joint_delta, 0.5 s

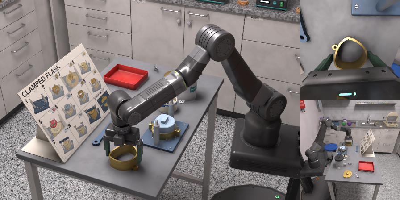R joints -44 47 63 0 70 138, 537 377 33, 0 0 -100, -100 6 0, 110. Torso joints 368. Camera 141 1516 1063, 21 -81 -55, -97 -25 -1

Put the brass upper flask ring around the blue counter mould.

R500496497500507500476
